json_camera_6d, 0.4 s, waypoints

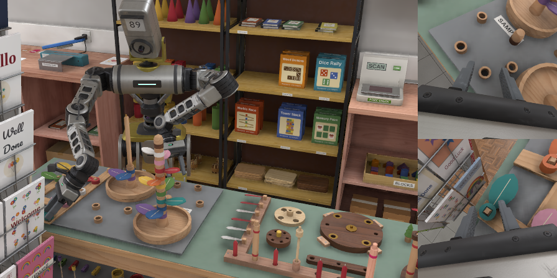R -537 246 1602, -63 77 4, -37 -35 86, 41. L -123 128 1801, 26 91 -32, -93 15 -33, 48. Base. Camera 1800, 0 -91 -42
{"right": {"position": [-0.537, 0.246, 1.602], "rotation": [-0.677, -0.529, -0.512, -0.374, -0.353, 0.858], "gripper": 0.041}, "left": {"position": [-0.123, 0.128, 1.801], "rotation": [0.255, -0.383, -0.888, -0.932, 0.147, -0.331], "gripper": 0.048}, "base": [0.000, 0.000, 0.000]}

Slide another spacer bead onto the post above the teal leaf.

{"right": {"position": [-0.537, 0.246, 1.602], "rotation": [-0.677, -0.529, -0.512, -0.374, -0.352, 0.858], "gripper": 0.001}, "left": {"position": [-0.123, 0.129, 1.800], "rotation": [0.255, -0.383, -0.888, -0.932, 0.147, -0.331], "gripper": 0.048}, "base": [-0.001, 0.000, 0.000]}
